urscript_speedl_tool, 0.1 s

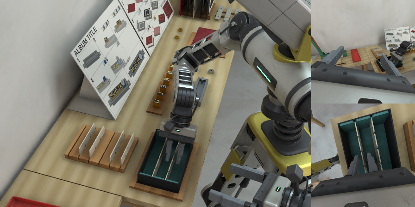R 93 1010 878, -12 91 -40, -96 0 29, 24. L 174 694 542, -86 14 49, 51 28 81, 110. Base. Camera 1051, 2 66 75, 100 -4 0

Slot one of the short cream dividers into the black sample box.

speedl(in_tool([0.029, 0.000, -0.063, 0.00, 0.00, 0.00]), a=5) # right
rq_move(198) # right
speedl(in_tool([0.000, 0.000, 0.000, 0.00, 0.00, 0.00]), a=5) # left
rq_move(0) # left
set_base([0.000, 0.000, 0.00])
